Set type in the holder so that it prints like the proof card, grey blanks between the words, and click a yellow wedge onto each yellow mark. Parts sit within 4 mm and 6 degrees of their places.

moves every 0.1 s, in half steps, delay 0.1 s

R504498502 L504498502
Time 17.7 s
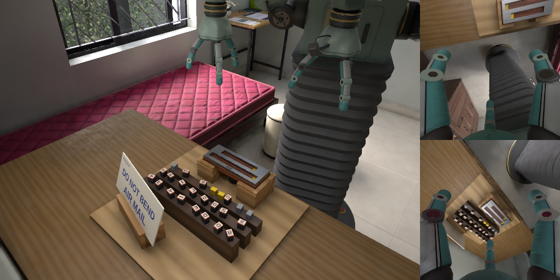C535 R504588461500600500593500462142t500418647i571541647m429541647e498502526 L571583418500600500407500538142t500582647i571459647m429459647e641527409

B504498502
B513492507
B525485513
B535480518
B540478520
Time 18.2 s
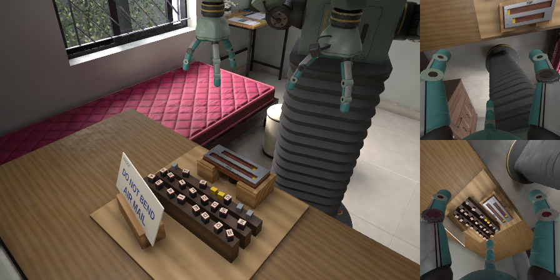C535 R501587454500600499594500465142t500418647i571541647m429541647e493502519 L569582412500600500406500535142t500582647i571459647m429459647e638527406

B539478519
B532482515
B520489510
hold
R517486516
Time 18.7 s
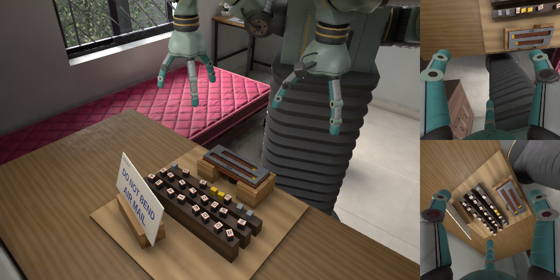C535 R487589433501600501595499470142t500418647i571541647m429541647e477502500 L558584395501600501405501530142t500582647i571459647m429459647e630527394

hold
hold
hold
hold
hold
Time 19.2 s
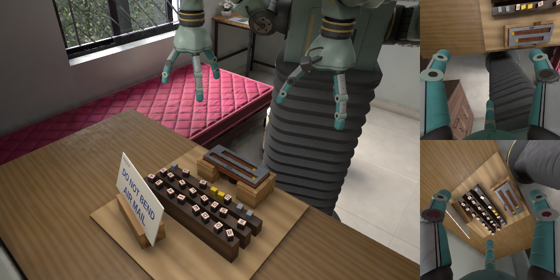C535 R490588435500600500595500470142t500418647i571541647m429541647e478502499 L560583397500600500405500530142t500582647i571459647m429459647e630527395

hold
hold
hold
hold
hold
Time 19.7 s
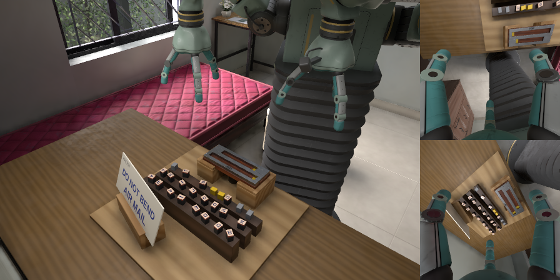C535 R490588435500600500595500470142t500418647i571541647m429541647e478502499 L560583398500600500405500530142t500582647i571459647m429459647e630527394

hold
R499496502 L502498501
R497494507499502502500
R490490513497504501500
R481488518497506501500
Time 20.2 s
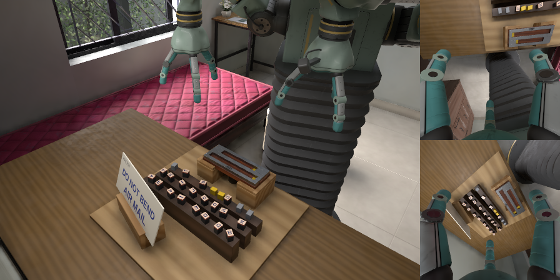C535 R488588435500600500595500469142t500418647i571541647m429541647e477502500 L560583397500600500405500530142t500582647i571459647m429459647e630527394

R471488522496506500500
R463488526496508500500
R457488529496510500500
R452488536494512499500
R450490542494512499500
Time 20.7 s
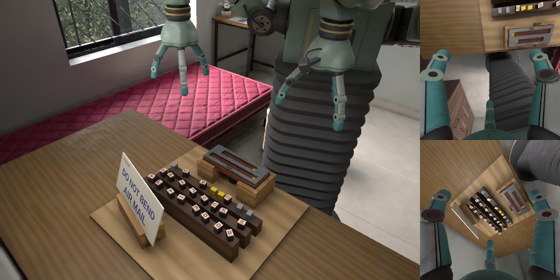C535 R481586440500600496593499464142t500418647i571541647m429541647e475504508 L560583397500600500405500530142t500582647i571459647m429459647e630527395

R449492548492514499500
R450498550493514497500e479538565
R451504553493514495500e476548566
R453512554493512495500e475556563 L504498502
R458520552494510493500e478560562
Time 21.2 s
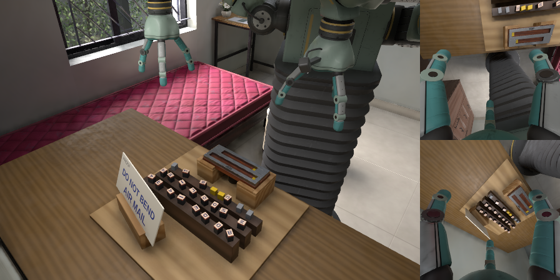C535 R469586450502599490589493454142t500418647i571541647m429541647e471511524 L560583397500600500405500530142t500582647i571459647m429459647e630527394

R466528549493508491500e476568557
R473536543494506489500e474576550
R480542537495504487500e473584543
R488550528496500485500e473590532
R497554516494496484500e474594519
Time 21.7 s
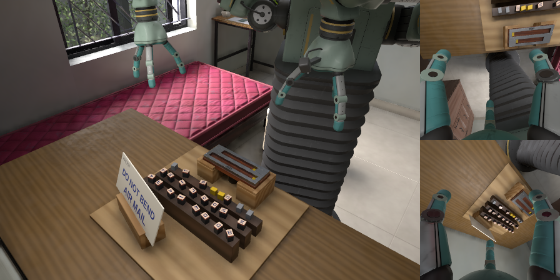C535 R462593459510598485585483450142t500418647i571541647m429541647e466526537 L560583397500600500405500530142t500582647i571459647m429459647e630527394

R507558505496494485500e473600508
R516558494495490487500e473600493
R523556482497486488500e473594477
R530552470497482488500e474590465
R536548461498478490500e473586451
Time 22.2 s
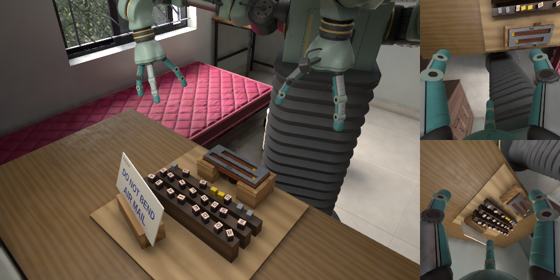C535 R464607459523596482586472457142t500418647i571541647m429541647e461547540 L560583397500600500405500530142t500582647i571459647m429459647e630527394

R542542453497474492500e478580440
R544534447498472495500e479572432
R547524442499470497500e484558421 Le497500501
R546516439499470502500e484544415
R546508437499468506500e487530408
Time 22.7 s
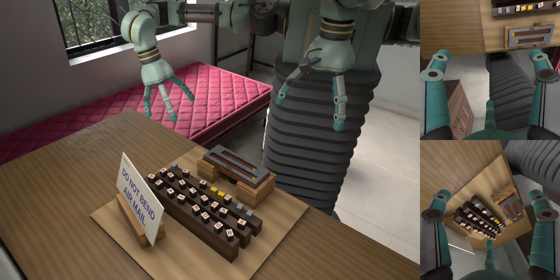C535 R472615448531594486591466475142t500418647i571541647m429541647e456563528 L560583397500600500405500530142t500582647i571459647m429459647e631527394

R547500435501466509500e491520405
R541492439502470512500e494504406
R538486442501470513500e498492414
R534482447500472515500e501484416
R529478453501474518500e503478421
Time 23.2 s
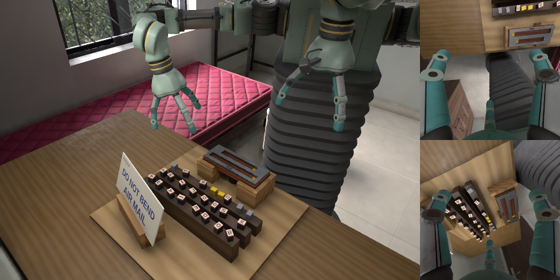C535 R481615434526596494596474498142t500418647i571541647m429541647e454566508 L560583397500600500405500530142t500582647i571459647m429459647e630527395

R524474458501476518500e505474426
R521472461500478520500e509470432 Le496502500
R517470466500480520500e511466439
R514472471501484518500e511464448
R511472474502486516500
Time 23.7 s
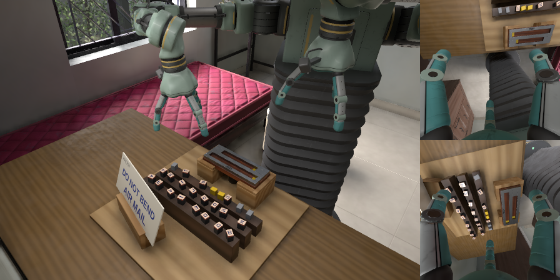C535 R485610425513599498598487515142t500418647i571541647m429541647e456560493 L560583397500600500405500530142t500582647i571459647m429459647e630526395

R509474480502488516500
R507476483500490515500
R506478487499492513500e508472475
R504484491501494509500e508480477
R503486493499496506500e506484481
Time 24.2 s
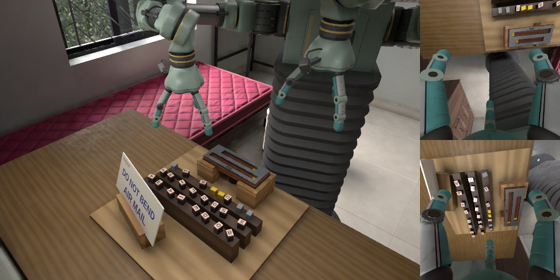C535 R486606420502600500597498523142t500418647i571541647m429541647e458554486 L560583397500600500405500530142t500582647i571459647m429459647e630527395

Re504496486
hold
hold
hold
hold
hold
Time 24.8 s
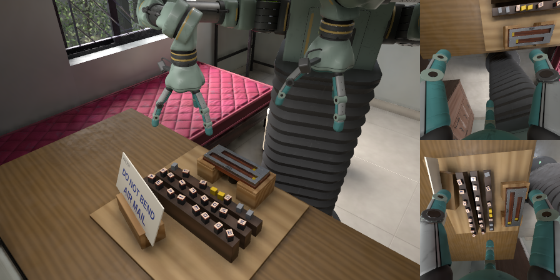C535 R486605419500600500597500524142t500418647i571541647m429541647e458552484 L560583397500600500405500530142t500582647i571459647m429459647e630526394

R504496502
R506494502
R505492504
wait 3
R501498494502494501500t500505500i496498500m504498500 L508498501
R494502482502486501500t500512500i490494500m510494500 L514498497
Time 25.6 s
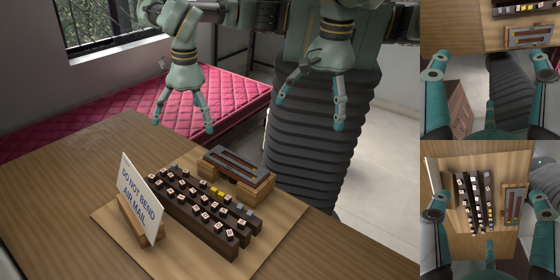C535 R486604420500600500597500524142t500418647i571541647m429541647e458552484 L560583397500600500405500530142t500582647i571459647m429459647e630526394

R485506463501472503500t500511500i490494500m510494500 L527498492
R477510447499458502500t500509499i491495499m509495499 L539498486
R470514433499446502500t500506500i491495500m509495500 L549498482
R466516427499438502500t500505500i490494500m510494500 L554498480
R463518423498434504500t500506500i490494500m510494500 L556498481
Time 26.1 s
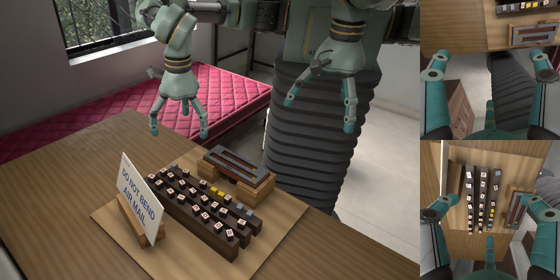C535 R482606411500600501589500546116t500433647i557533647m443533647e461551478 L565583395500600500405500530142t500582647i571459647m429459647e636526393

R464520426498434504500t500507500i490494500m510494500 L558496481
R467522429498434504500t500508500i490494500m510494500 L558496481
R467522434498434504500t500508500i490494500m510494500 L559496479
R470522437498434504500t500508500i490494500m510494500 L559498479
R472522443498434504500t500508500i490494500m510494500 L557498479
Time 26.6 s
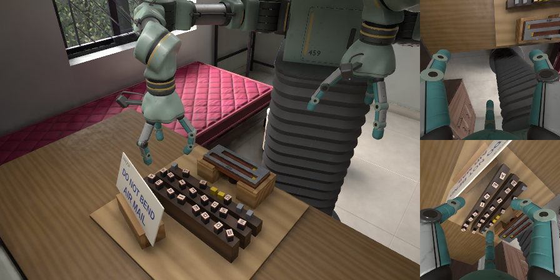C535 R474612394498600500555501583086t500444647i542524647m458524647e467551465 L577583390500600500405500530142t500582647i571459647m429459647e648526392

R476522450497440503500t500509500i489494500m511494500 L554498480
R481520459497448503500t500511500i489494500m511494500 L551498483
R486514468497458503500t500512500i489494500m511494500 L543498486
R491510476498466504500t500512500i489494500m511494500 L534498491
R494508484499476502500t500512500i493496500m507496500 L525498493
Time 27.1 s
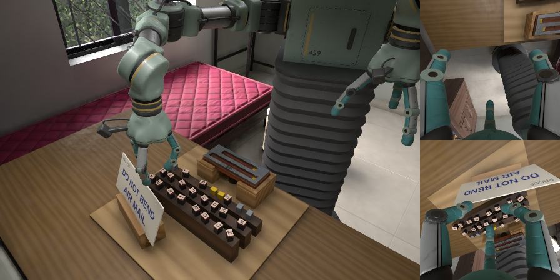C535 R468617383497600497515503599052t500459647i526515647m474515647e472553456 L589583385500600500405500530142t500582647i571459647m429459647e659526393

R497504492499484502500t500513500i495497500m505497500 L517498496
Rt500513500i496498500m504498500
R502498501t500504498i493496497m507496497
Rt500516493i477487487m523487487
Rt500505499i495497498m505497498
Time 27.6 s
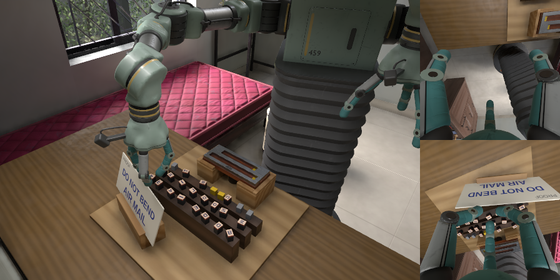C535 R467618380496600497503503600025t500477646i517510647m483510647e474554453 L592583384500600500405500530142t500582647i571459647m429459647e662527393

Rt500515494i485491491m515491491
Rt500495504i511507506m489507506
Ri510507505m490507505
L503496503
L505496504
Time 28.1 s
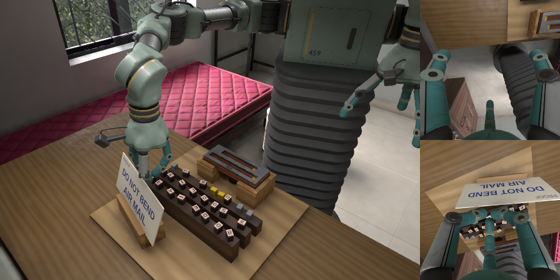C535 R467618380496600497503504600014t500483645i512507645m488507645e474554453 L592583384500600500405500530142t500582647i571459647m429459647e662526393

hold
hold
Rm499500500
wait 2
R513500499498498499500
R530506496498494499500
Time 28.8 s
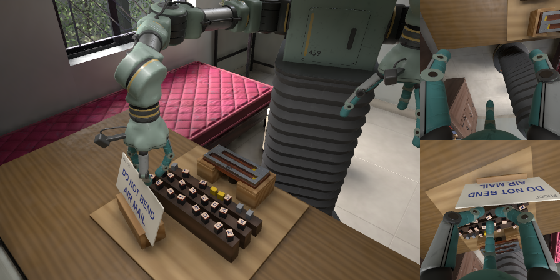C535 R467618380496600497503504600023t500480647i516510646m483510646e474554453 L592583384500600500405500530142t500582647i571459647m429459647e662526393

R560516487498482499500
R585526480496466498500
R605536473497448497500
R612542472495436496500
R608548472494430493500
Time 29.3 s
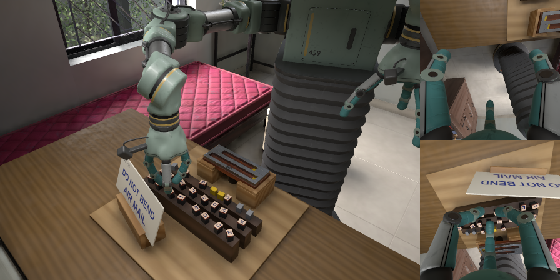C535 R479623377498600494485505599023t500480647i516510646m483510646e476556451 L592583384500600500405500530142t500582647i571459647m429459647e662526393

R596552478494432493500
R572552483496444494500
R548550490497458497500
R524538495499476497500
R511526500
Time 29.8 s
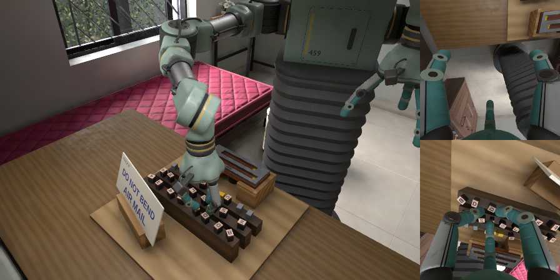C535 R499635371505600492442509581023t500480647i516510646m483510646e481563445 L592583384500600500405500530142t500582647i571459647m429459647e662526393

R503512503
hold
R501498503
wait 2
Rt500506500i502501500m499501500
hold
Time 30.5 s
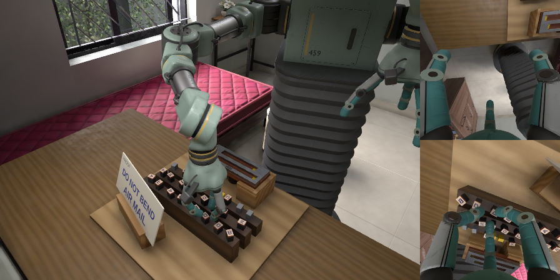C535 R500639371506599492439510578023t500480647i516510646m483510646e482566444 L592583384500600500405500530142t500582647i571459647m429459647e662526393

Rt500505500
hold
hold
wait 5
R501506503498502499500
R500514504
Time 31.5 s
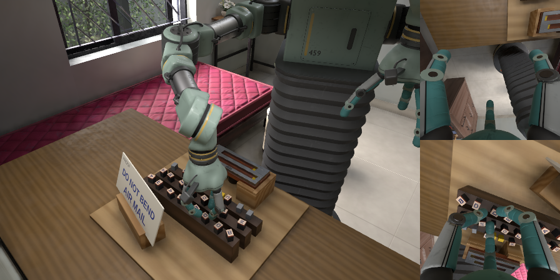C535 R500639371506599492439510578021t500486647i518511647m482511647e482566444 L592583384500600500405500530142t500582647i571459647m429459647e662526393

R500520504
R500520504
R501516503
R501510503
R501504503
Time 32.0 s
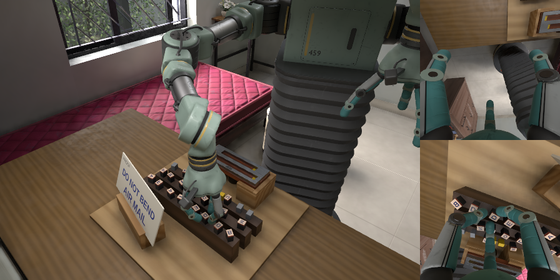C535 R499643371507599492440511579021t500486647i518511647m482511647e482569444 L592583384500600500405500530142t500582647i571459647m429459647e662526393

hold
hold
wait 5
Rt500502500i496497501m504497501
hold
Ri496497501m504497501
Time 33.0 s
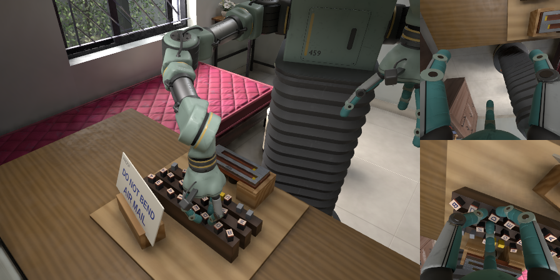C535 R499644371507599492439511579018t500487647i517510647m483510647e482569444 L592583384500600500405500530142t500582647i571459647m429459647e662526393

Ri494497499m506497499
Ri493496498m507496498
Ri492496498m508496498
Ri492497497m508497497
hold
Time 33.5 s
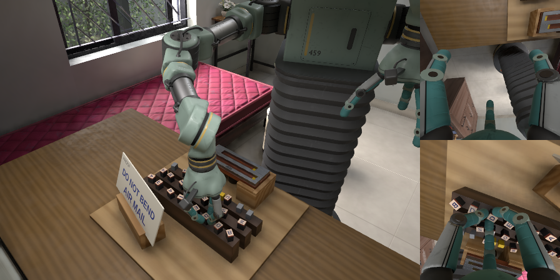C535 R499644371507599491439511579011t500488647i513506648m487505648e482569444 L592583384500600500405500530142t500582647i571459647m429459647e662526393

Ri493499497m508499497
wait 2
R500482504
R502468512500494500500
R503456538497466497500
R506454572494434493500
R506460607493408491500
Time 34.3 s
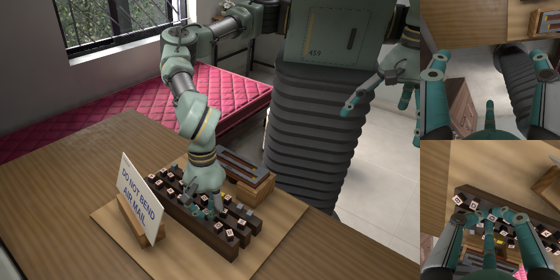C535 R500640373508599492435511575010t500488647i513505648m487505648e480567446 L592583384500600500405500530142t500582647i571459647m429459647e662526393

R508468629494396489500
R509478643497390486500
R511484646500388485500
R512492644503388484500
R513496643504390485500
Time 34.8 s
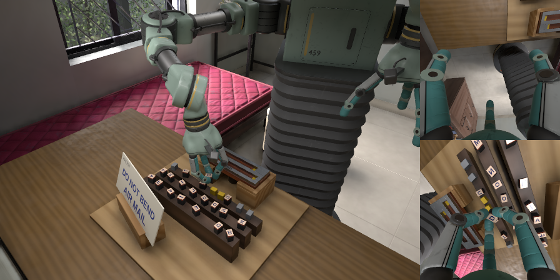C535 R501634400520598498403521509010t500488647i513505648m487505648e465562466 L592583384500600500405500530142t500582647i571459647m429459647e662526393

R512498634506396485500
R513502623507404488500
R510508598508420491500
R509514571507438494500
R506518542506464496500
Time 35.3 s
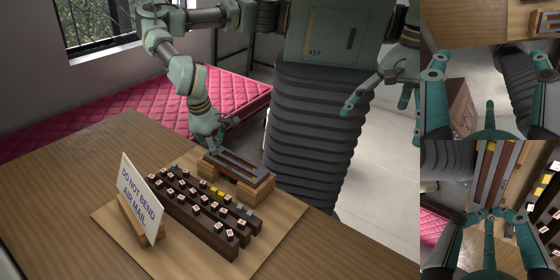C535 R504634429523595520426530440010t500488647i513505648m487505648e460559478 L592583384500600500405500530142t500582647i571459647m429459647e662526393

R505518519503484499500
R504512506
hold
hold
hold
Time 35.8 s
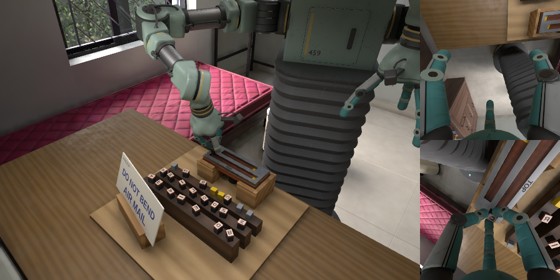C535 R504638434521594525437533430010t500488647i513505648m487505648e460560478 L592583384500600500405500530142t500582647i571459647m429459647e662526393

hold
hold
hold
R503498499
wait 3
R500502500500498500500
R499508497501498498500
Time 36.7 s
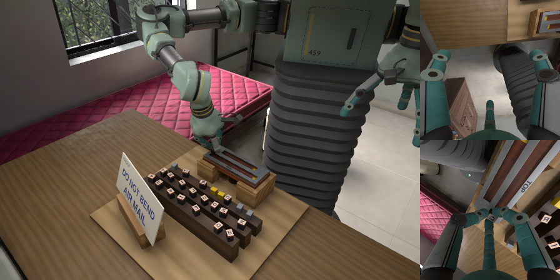C535 R504638434521594525436533430010t500488647i513505648m487505648e460561478 L592583384500600500405500530142t500582647i571459647m429459647e662526393

R498510495
R496504494498500499500
R499500497491500505500
R504498502484500513500
R508500508475500524500
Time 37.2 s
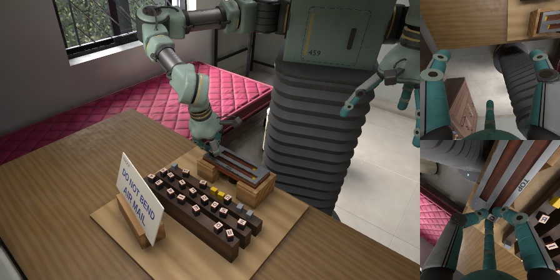C535 R503640432520595523437531429010t500488647i513505648m487505648e460561478 L592583384500600500405500530142t500582647i571459647m429459647e662526393

R511500511470500529500
R508504512477500523500
R507506509
R502504505497500503500
L502498501
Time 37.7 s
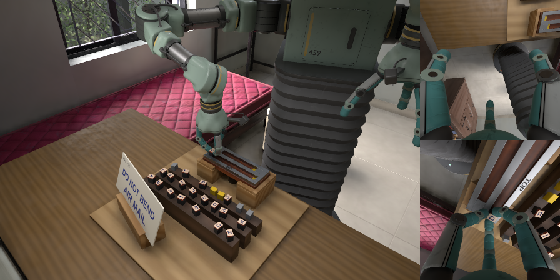C535 R504641434505600508434510426010t500488647i513505648m488505648e459561481 L592583384500600500405500530142t500582647i571459647m429459647e662526393

R501498503
hold
hold
hold
Rt500493500i505503500m495503500
hold
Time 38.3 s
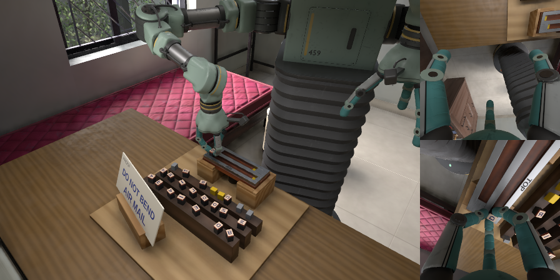C535 R504641434506600508434510426010t500488647i513505648m488505648e459561482 L592583384500600500405500530142t500582647i571459647m429459647e662526393

hold
Ri504503500m495503500
Ri502502500m498502500
Ri500502499m499502499
hold
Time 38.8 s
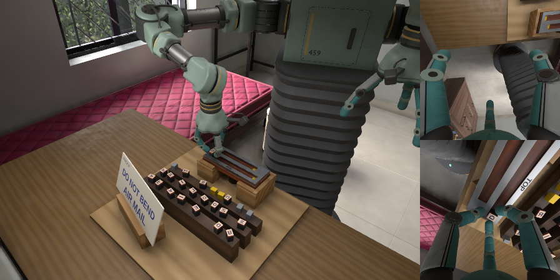C535 R504641434506599508434510426024t500481647i519510647m482509647e459561482 L592583384500600500405500530142t500582647i571459647m429459647e662526393

hold
Rm500501500
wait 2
R503484499
R502472494500508500500
R499472476501534498500
R496480453504566495500
R491490429504590491500
